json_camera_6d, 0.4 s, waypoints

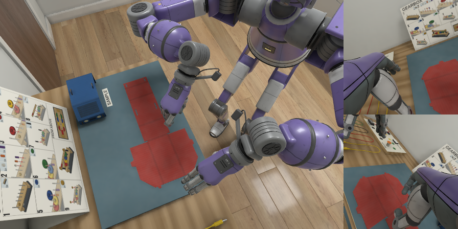R 13 11 826, -2 52 85, -57 69 -44, 20, tips 15 22 111, 17 71 109, 6 44 71, -10 40 63. L 86 161 707, -16 39 91, 82 -45 34, 96, tips 15 12 123, 21 -106 124, 4 -106 125, -13 -107 122. Base. Camera 1671, -2 -48 -88
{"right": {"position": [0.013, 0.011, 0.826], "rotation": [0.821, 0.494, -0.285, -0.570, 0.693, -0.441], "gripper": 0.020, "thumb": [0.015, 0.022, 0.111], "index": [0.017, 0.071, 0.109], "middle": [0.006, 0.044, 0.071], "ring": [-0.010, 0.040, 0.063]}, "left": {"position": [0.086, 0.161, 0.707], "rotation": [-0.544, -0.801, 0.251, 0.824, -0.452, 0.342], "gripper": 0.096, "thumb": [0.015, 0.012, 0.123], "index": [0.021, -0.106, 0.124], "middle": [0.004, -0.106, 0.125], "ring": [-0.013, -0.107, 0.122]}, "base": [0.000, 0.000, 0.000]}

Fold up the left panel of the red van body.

{"right": {"position": [0.043, 0.064, 0.864], "rotation": [0.829, 0.484, -0.282, -0.559, 0.684, -0.469], "gripper": 0.033, "thumb": [0.015, 0.013, 0.110], "index": [0.015, 0.080, 0.110], "middle": [0.006, 0.044, 0.075], "ring": [-0.010, 0.040, 0.066]}, "left": {"position": [0.005, 0.176, 0.754], "rotation": [-0.410, -0.882, 0.233, 0.884, -0.320, 0.342], "gripper": 0.096, "thumb": [0.015, 0.012, 0.123], "index": [0.021, -0.106, 0.124], "middle": [0.004, -0.106, 0.125], "ring": [-0.013, -0.107, 0.122]}, "base": [0.000, 0.000, 0.001]}
